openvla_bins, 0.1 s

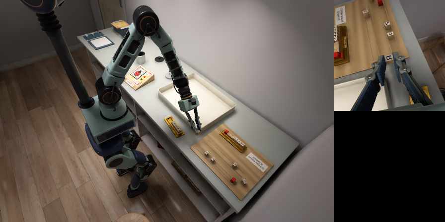R 169 98 986, 33 92 20, -82 39 -42, 19. Base. Camera 1714, 3 -66 -75

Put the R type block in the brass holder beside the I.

115 119 136 126 127 132 21 128 128 128
